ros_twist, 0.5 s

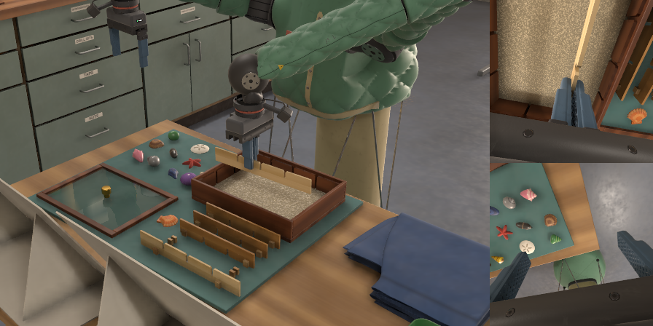R 735 -84 248, 0 0 -100, 0 -100 0, 110. L 738 367 113, 0 3 -100, 99 12 0, 3. Base. Camera 1656 1304 822, -61 -63 -48, -72 69 0

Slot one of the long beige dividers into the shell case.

right_twist: {linear: {x: 0.000, y: 0.000, z: 0.000}, angular: {x: 0.00, y: 0.00, z: 0.00}}
right_gripper: {position: 0.110}
left_twist: {linear: {x: 0.002, y: -0.001, z: -0.045}, angular: {x: 0.00, y: 0.00, z: 0.00}}
left_gripper: {position: 0.000}
cmd_vel: {linear: {x: 0.000, y: 0.000}, angular: {z: 0.000}}
